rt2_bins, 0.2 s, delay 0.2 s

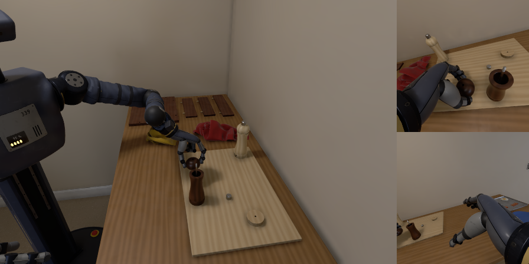R 573 -229 1171, 20 81 -56, 93 2 36, 96, tips 15 -12 123, 21 106 124, 4 106 125, -13 107 122, -28 104 102. L 552 316 974, 28 -20 -94, -58 -81 0, 48, tips 15 -13 124, 23 -76 125, 6 -76 125, -10 -40 59, -21 -40 54. Base. Camera 929 -285 1537, -43 74 -52, 86 50 -1

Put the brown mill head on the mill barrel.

0 128 128 128 128 128 128 0 128 128 128 128 128 128 128 128 128 128 128 128 128 128 128 138 115 157 128 128 121 168 128 128 128 128 128 128 128 128 128 128 127 127 128 127 127 128 128 128
